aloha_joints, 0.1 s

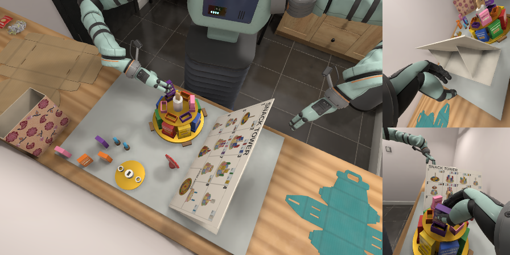R joints 26 72 -28 118 136 -52 0, 380 -164 189, -32 59 -74, 70 67 24, 11, tips 13 28 104, 20 52 105, 5 52 105. L joints 69 94 -62 115 119 -54 4, 460 289 240, 0 0 -100, -71 71 0, 25, tips 12 -21 104, 20 -58 105, 5 -58 105. Torso joints 266. Base. Camera 831 -9 825, -43 -5 -90, -20 98 4
[1.199, 1.649, -1.090, 2.013, 2.076, -0.942, 0.076, 0.31, 0.012, -0.021, 0.104, 0.020, -0.058, 0.105, 0.005, -0.058, 0.105, 0.457, 1.255, -0.489, 2.056, 2.366, -0.910, 0.001, 0.14, 0.013, 0.028, 0.104, 0.020, 0.052, 0.105, 0.005, 0.052, 0.105, 0.266, 0.000, 0.000, 0.000]

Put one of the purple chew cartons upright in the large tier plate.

[1.199, 1.649, -1.090, 2.014, 2.076, -0.942, 0.077, 0.31, 0.012, -0.021, 0.104, 0.020, -0.058, 0.105, 0.005, -0.059, 0.105, 0.435, 1.248, -0.473, 2.059, 2.366, -0.895, -0.020, 0.00, 0.014, 0.040, 0.100, 0.019, 0.045, 0.103, 0.005, 0.047, 0.103, 0.266, 0.000, 0.000, 0.000]
